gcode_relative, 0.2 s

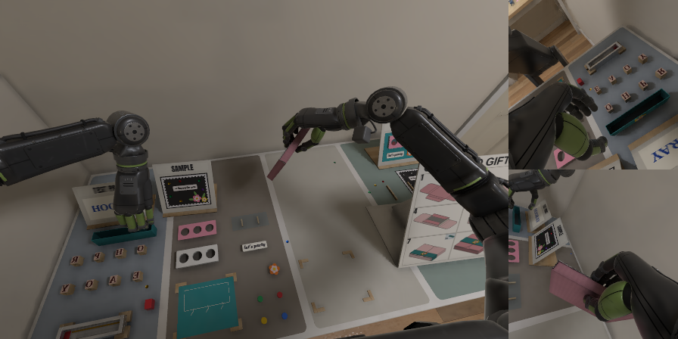R 504 -167 1025, 9 29 -95, 56 78 28, 14, tips 16 37 123, 20 66 125, 4 66 124, -12 66 122, -28 65 109. L 413 253 933, 16 15 -97, 99 -4 16, 43, tips 15 -18 124, 21 -76 125, 4 -76 125, -13 -77 121, -27 -78 109. Base. Head -7 49. Camera 101 -10 1421, 65 -8 -76, -12 -99 0

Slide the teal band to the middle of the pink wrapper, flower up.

T1 G91 G1 X-0.2 Y0.6 Z0.2 A0.0 B0.0 C0.0 S0.2
T2 G91 G1 X-0.2 Y19.0 Z-21.1 A0.6 B0.4 C2.6 S43.2
